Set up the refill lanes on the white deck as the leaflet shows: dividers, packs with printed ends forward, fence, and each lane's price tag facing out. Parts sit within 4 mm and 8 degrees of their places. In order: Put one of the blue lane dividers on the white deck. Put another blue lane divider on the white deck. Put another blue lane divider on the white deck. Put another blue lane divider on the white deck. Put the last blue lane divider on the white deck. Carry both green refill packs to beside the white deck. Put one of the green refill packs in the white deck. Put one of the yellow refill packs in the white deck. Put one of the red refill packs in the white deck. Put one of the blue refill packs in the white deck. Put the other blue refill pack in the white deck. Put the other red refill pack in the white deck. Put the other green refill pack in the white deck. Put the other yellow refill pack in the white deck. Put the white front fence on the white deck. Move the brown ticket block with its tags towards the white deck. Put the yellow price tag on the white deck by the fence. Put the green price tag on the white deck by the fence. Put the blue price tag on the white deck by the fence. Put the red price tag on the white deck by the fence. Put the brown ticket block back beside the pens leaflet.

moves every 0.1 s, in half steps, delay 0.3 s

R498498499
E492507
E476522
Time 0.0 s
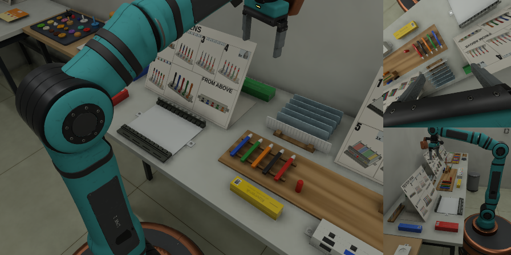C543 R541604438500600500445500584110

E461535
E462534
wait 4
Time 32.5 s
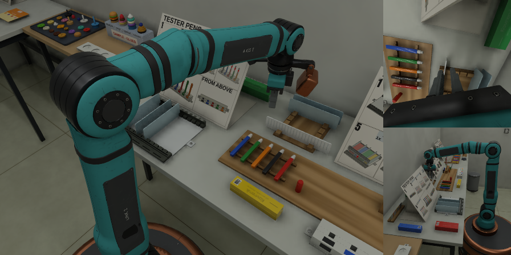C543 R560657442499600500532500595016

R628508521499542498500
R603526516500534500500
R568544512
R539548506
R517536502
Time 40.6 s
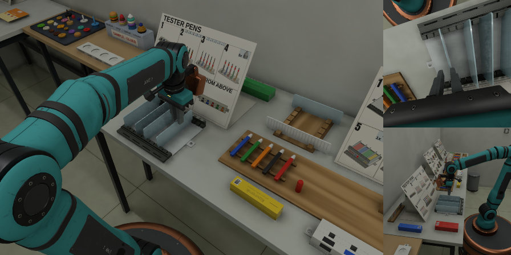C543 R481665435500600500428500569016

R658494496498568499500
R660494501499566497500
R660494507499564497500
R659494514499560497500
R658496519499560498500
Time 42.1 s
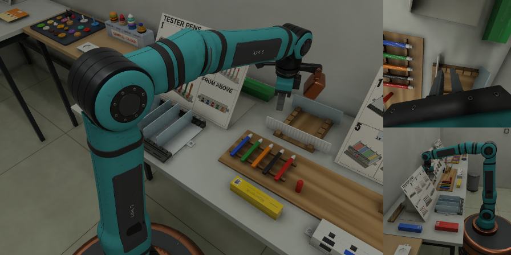C543 R567662445500600500533500594016

R610504531500534500500
R575514520502524499500
R540516511
R516510505
hold
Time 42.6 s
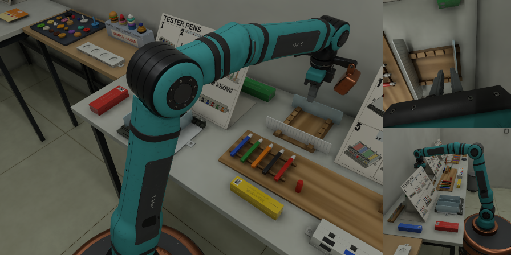C543 R594662453500600500559501581016

hold
hold
hold
R499514498
R499530498
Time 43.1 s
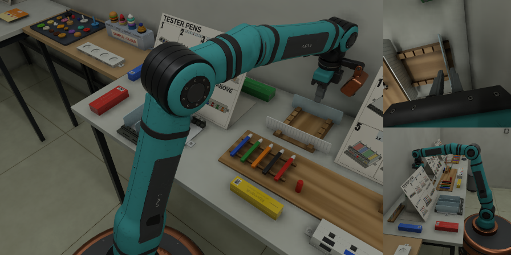C543 R599664454500600500563500577016

R499544498
R499546498
R499534498
R499518498500500500484
hold
hold
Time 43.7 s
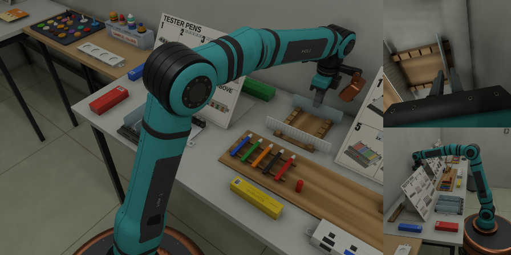C543 R599670454500600500563500577016

hold
R499494498
R497472497
R492448496
R474436493500492500500
R449438488500480500500
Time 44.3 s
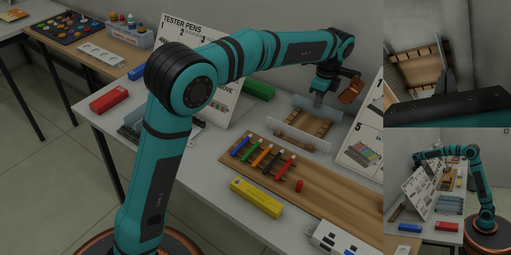C543 R599672454500600500563500577002

R412452481500466500500
R381466473500454500500
R358474468500446500500
R349478464500442500500
R346480463500440500500
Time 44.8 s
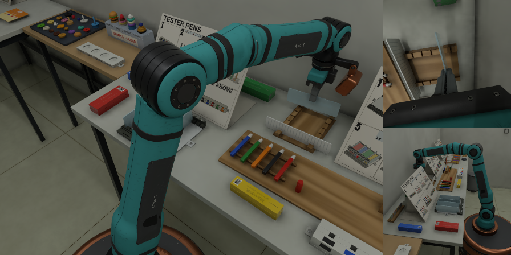C543 R591662453500600500555500583002

R345480462500440500500
R344482463500440500500
R344482462500440502500
R344482463500438502500
R344480463500438502500
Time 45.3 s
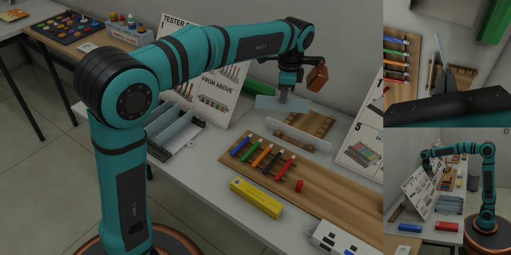C543 R563659446501600500520500598002

R344480463500440502500
R345480462500440500500
R344480463500440502500
R344480463500440500500
R345480464499440502500
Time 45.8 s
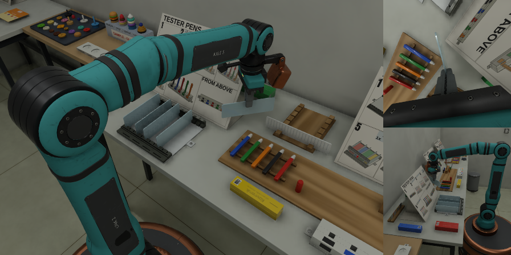C543 R534656440501600500481500598002

R347484462499438502500
R355494464499434502500
R365510468501432503500
R384542471500448503500
R405570477
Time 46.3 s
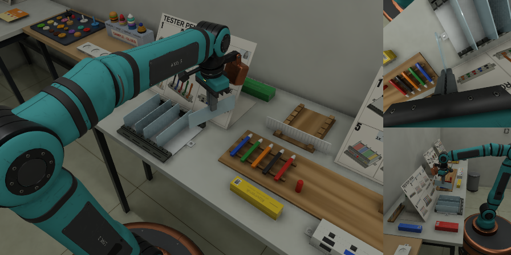C543 R505653433501600500444501583002

R435586484
R462582490500496500500
R482558497
hold
hold
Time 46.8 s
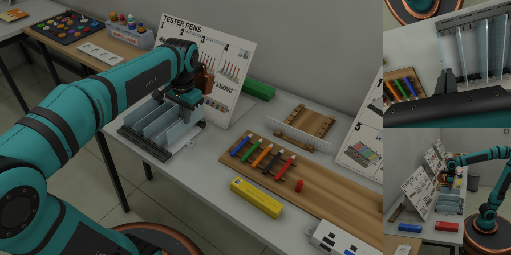C543 R486662428500600500424500565002

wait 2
R499500498
R500502500
R501508502
R500508503
R497506503
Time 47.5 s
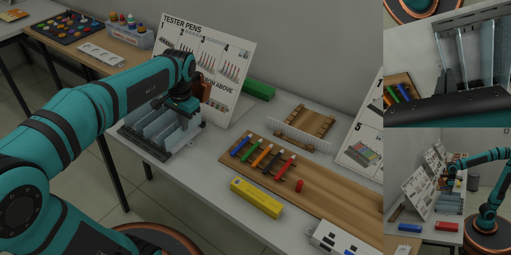C543 R485668428500600500424501565002

R494504502
R493504504
R494506502
R499510498
R500510497
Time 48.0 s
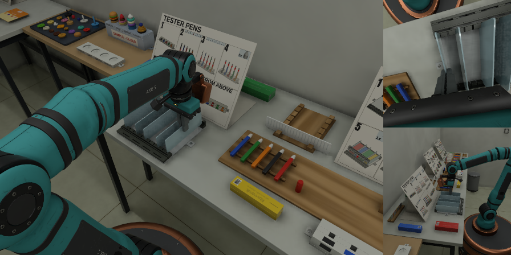C543 R485669429501600499424501565002

R500512497
R500512497
hold
hold
hold
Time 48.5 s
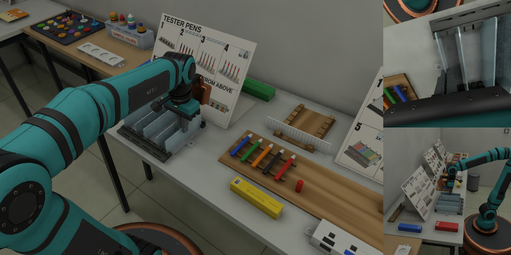C543 R485671429500600500424501565002

R499502498502500499514
hold
hold
hold
R500494500
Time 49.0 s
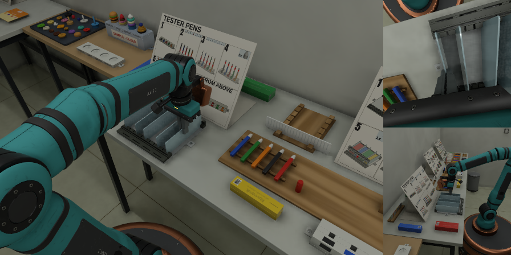C543 R485672429500600500424500565012

R500472500
R503448500
R516434497503494500500
R537436495503486500500
R576452491507470499500
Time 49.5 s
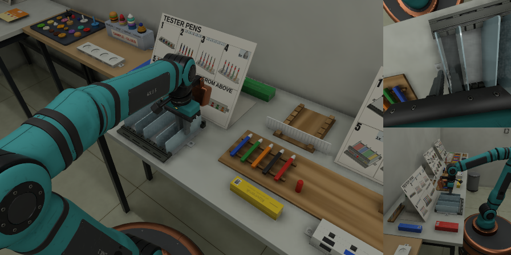C543 R485671429501600500424500565016

R609466489510458497500
R635478486514448495500
R648482484514444493540
R655484485514442492540
R658486492516440492540
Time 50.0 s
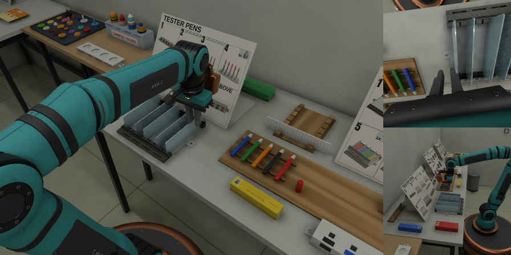C543 R496661428500600504415498553016

R658490504516438492522
R656494518517436493500
R651498538517434494500
R644502555518432498500
R635506573518430501500
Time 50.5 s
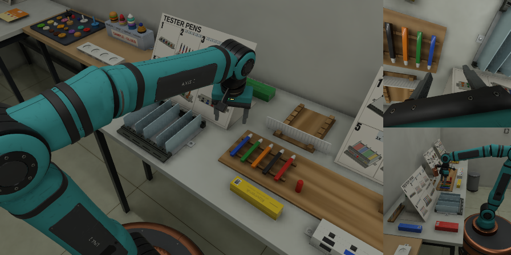C543 R525659427500599515401498517073

R623510587518430505500
R615514600517430507500
R603518610517432508500
R589520615518430508500
R575522620520428509500
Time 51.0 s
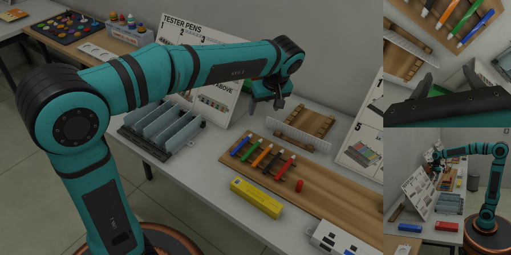C543 R551660439491597524404498472073

R555524625518434508500
R533526631515446506500
R503526636510464503500
R476526636
R460522619
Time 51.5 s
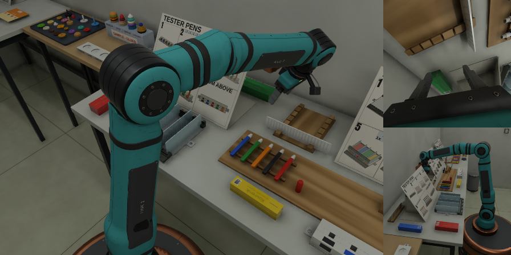C543 R567664461474593527426499432073

R455518595
R464512560
hold
R491500511
hold
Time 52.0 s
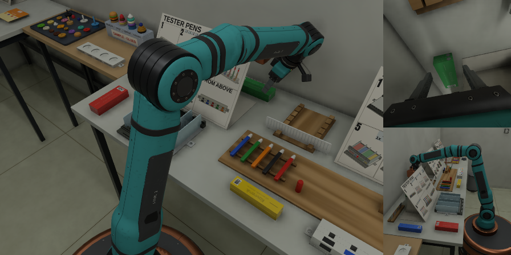C543 R563669484470592526435500424073

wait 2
R499512498
R500528497
R500544497
R500550497
R500548497
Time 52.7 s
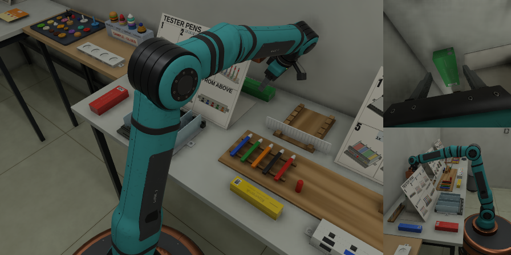C543 R561670487470592526435500424073

R500544497
R500530497
R499516498500500500460
R499504498500500500460
R499498498500500500460
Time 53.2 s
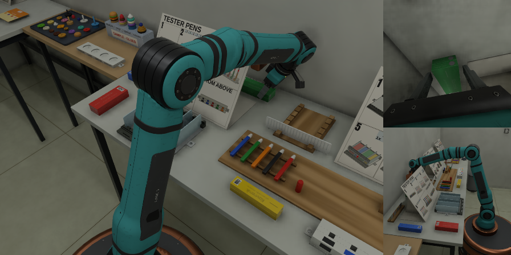C543 R561679486470592526435500424073

R500498500500500500490
R500494497500500500490
R499476493500500500490
R498454483500502500500
R498444464500520500500
R500446445503540500500
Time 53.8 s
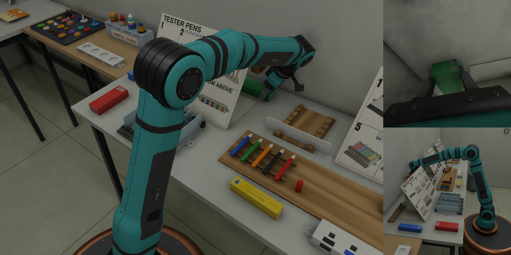C543 R561681486469591526435500424054

R502454418501562501500
R503456398503574500500
R502456384500582500500
R500458378500586500500
R491462379500586500500
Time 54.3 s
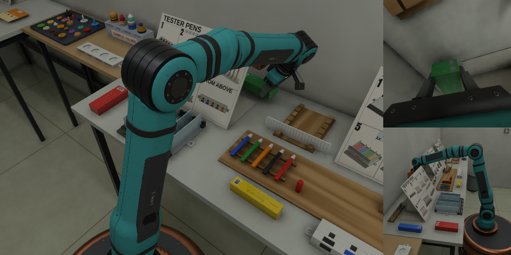C543 R561673480474591531424500435054

R480466380500586500500
R461470379501582498500
R443474375500576498500
R422480378500570498500
R406484383500564500500
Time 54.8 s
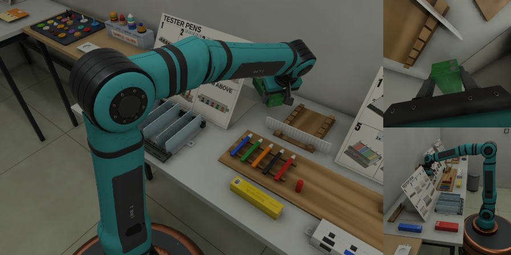C543 R561666458493591540401500484054

R393490390500562500500
R385494393500562500500
R380502402500558500500
R376508409500552500500
R370518418500542500500
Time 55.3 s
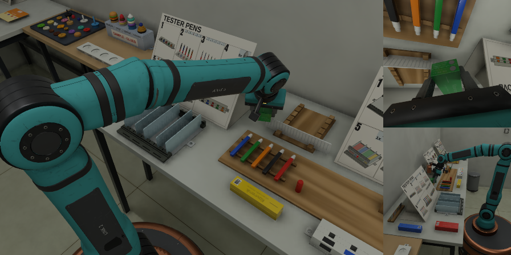C543 R547663436512591539405500531054

R366526424500534500500
R363536431500522500500
R365544434
R369548439
R379548445
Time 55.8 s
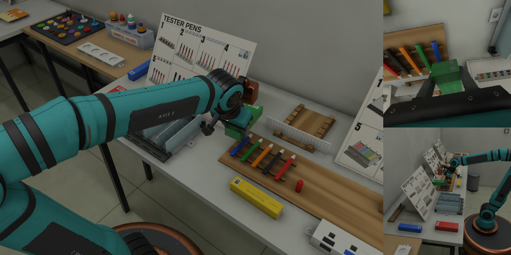C543 R524665419525591533420500560054

R400544456
R426540468
R456540482
R477538491
R492530496
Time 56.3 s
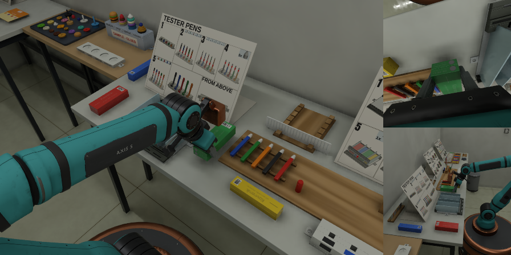C543 R500674408527591531423500564054

hold
hold
hold
hold
hold
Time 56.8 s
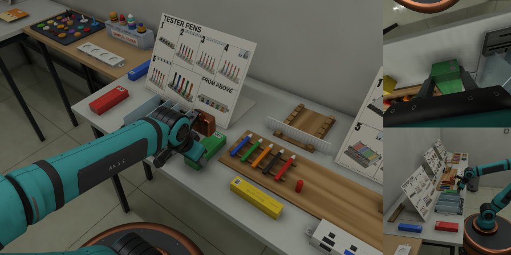C543 R495681405526591531423500564054

hold
R498500501
hold
hold
hold
R501502502500502500514
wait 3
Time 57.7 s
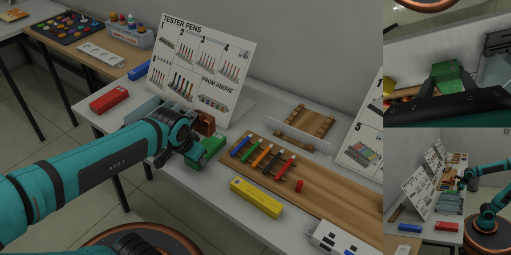C543 R495681406526591531423500564054

R497484500
R497460500
R492442494491500508506
R487440485474500522500
R482452479462500532500
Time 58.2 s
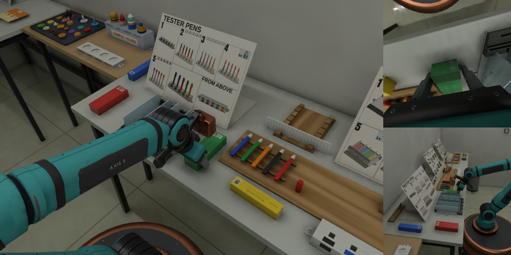C543 R495681406526591531424500565068

R481466477459500535500
R484476482466500528500
R490486488
hold
hold
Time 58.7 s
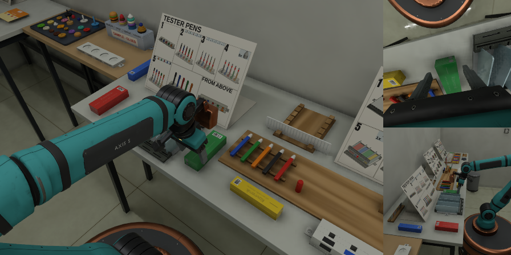C543 R492671403513598515424500565074

hold
hold
R499514498498498501500
R499530498
R499544498
R499544498
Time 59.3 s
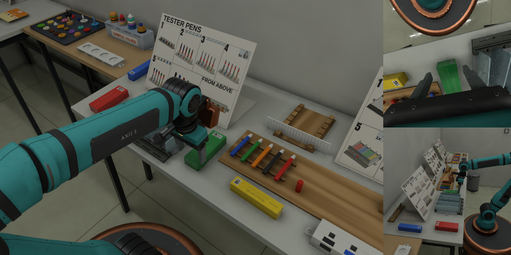C543 R491670402507599508424500565074

R499532498
R499518498
hold
hold
hold
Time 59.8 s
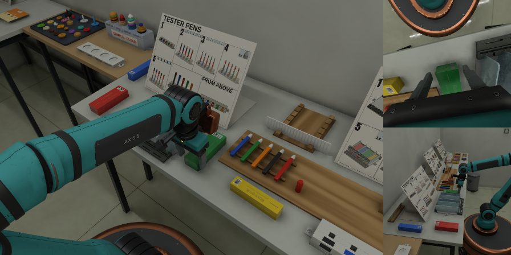C543 R491677401506599508423500564074

R500500500500500500460
R500500500500500500460
R500500500500500500460
R500498500500500500460
R500498500500500500490
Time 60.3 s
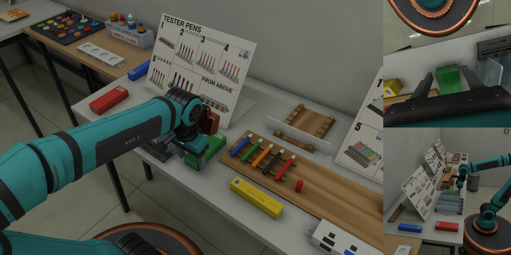C543 R491678401506599508423500564059

R500498500500500500490
R496484501500500500490
R493460504
R475436513
R448420528501500504500
R418420545501500510500
R393428559502500514500
R378438566501500517500
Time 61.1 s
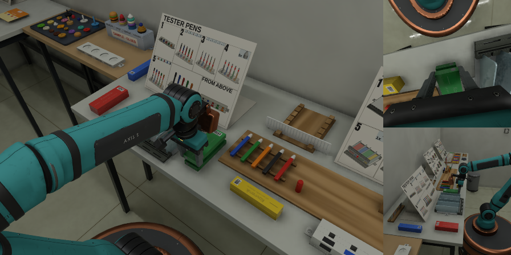C543 R490674402506599508423500564053

R369446571501502520500
R373454570501502520500
R384464564503502519500
R407486551502500514500
R435510535
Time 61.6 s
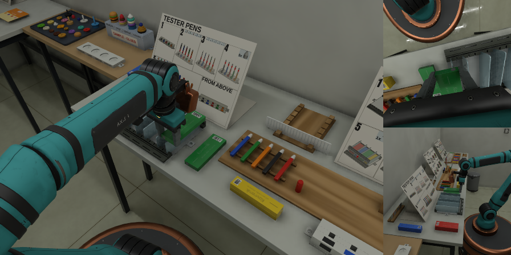C543 R472661412500600508424495564053

R462524520
R481522508
hold
hold
hold
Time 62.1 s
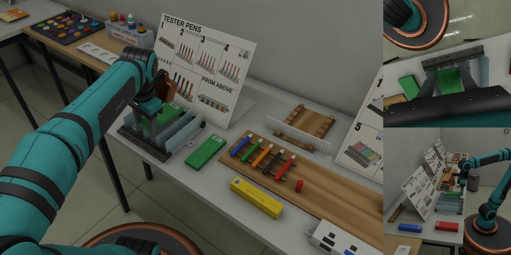C543 R456659421492599508425488565053

hold
R498508501500502500500
R498516501
R502518499
R505516496
R505516496493500492500
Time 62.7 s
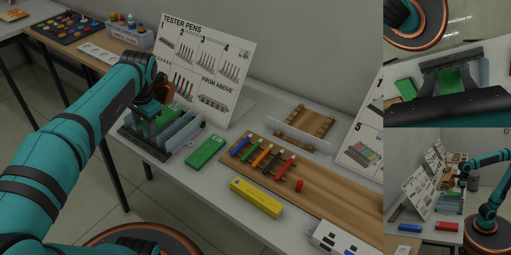C543 R455661421491599509425487565053

R502524499488498486500
R498534501484498482500
R497544500487498485500
R497550500491498489500
R499554498
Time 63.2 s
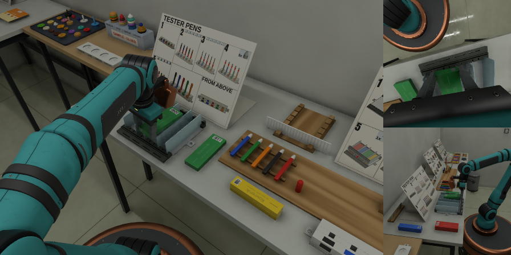C543 R456664421493600506425491566053

R499548498
R499540498
R497526500
hold
hold
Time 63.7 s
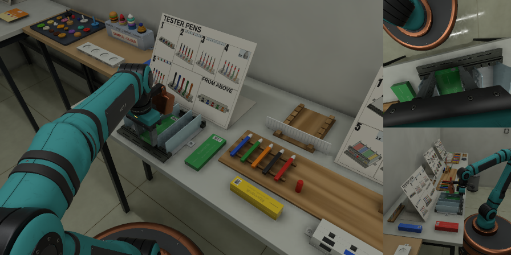C543 R455674421500600500424500565053

hold
hold
R499498498500500500515
R499498498500500500509
hold
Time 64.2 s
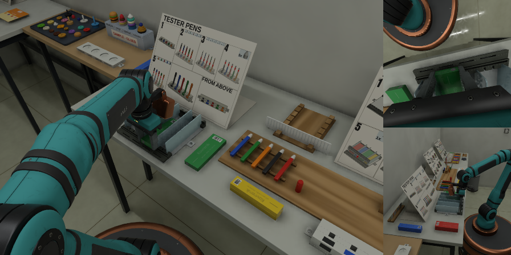C543 R455677421500600500424500565053

hold
R495500494
R487500485
R481500477
R477500473
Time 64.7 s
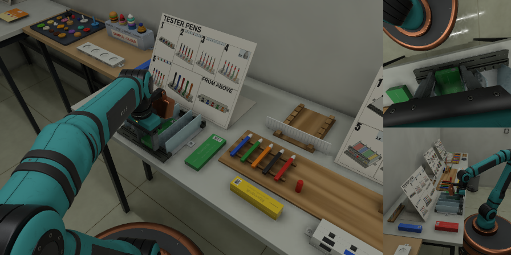C543 R455677421500600500424500565062

R479500476
R486500483
hold
hold
hold
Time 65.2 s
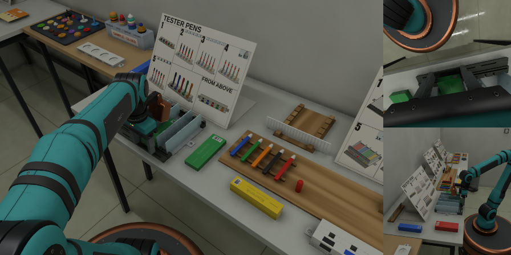C543 R452677417500600500424500565062

R497498500500500500460
R497498500500500500460
R497498500500500500460
R500500500500500500481
hold
R500500500
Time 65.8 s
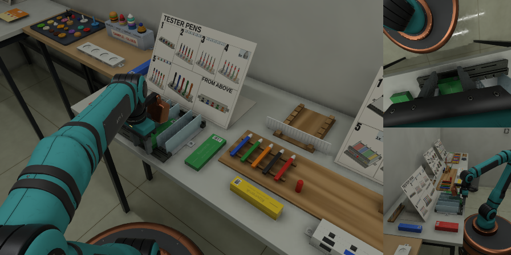C543 R451677417500600500424500565037

R504498505
R510498515
R518498524
R523498530
R524498532
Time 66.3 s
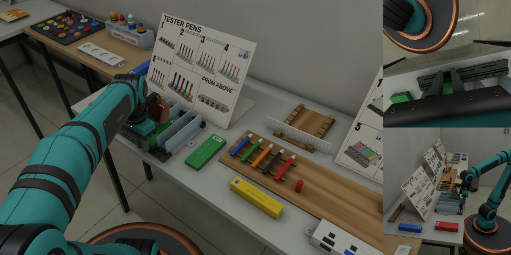C543 R452677417500600500424500565018

R526498530
R522500526
hold
hold
hold
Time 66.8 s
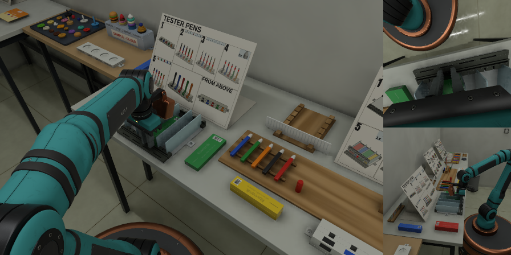C543 R456677422500600500424500565018

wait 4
R497496500
hold
hold
R499498498
hold
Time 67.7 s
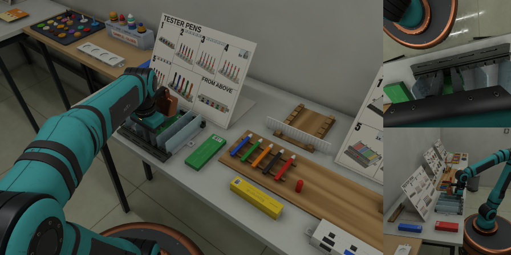C543 R458677424500600500424500565018

hold
R499472498
R500442497
R506412492
R520402483500498500500
R542420467502482499500
R565448450502464499500
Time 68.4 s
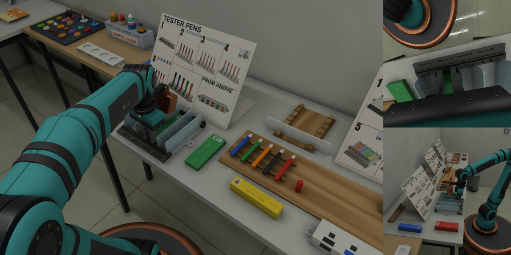C543 R458673424500600500424500565018

R586478434502452499500
R598496424503446498536
R604506421503446498500
R602510421503448496500
R603512422503450497500
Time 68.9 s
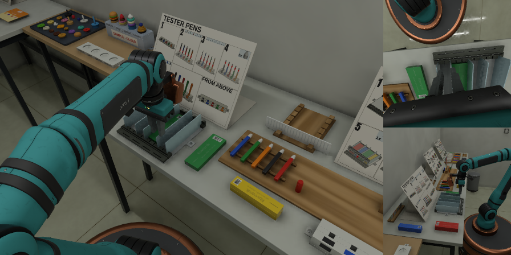C543 R468661416500600501414499551018

R602512425503450497500
R602512425503450497500
R601512424501450498500
R601512424501450496500
R601512423502450496500
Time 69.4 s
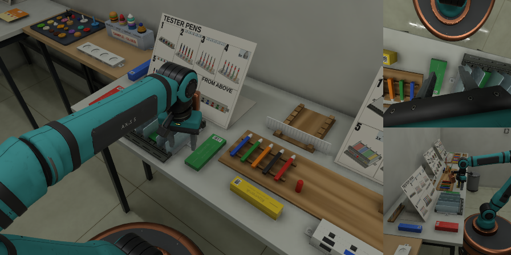C543 R487663402499600504402498520054

R603512422502448498500
R606512419502446498500
R612514414502444500500
R618516410502442500500
R623516406502440500500
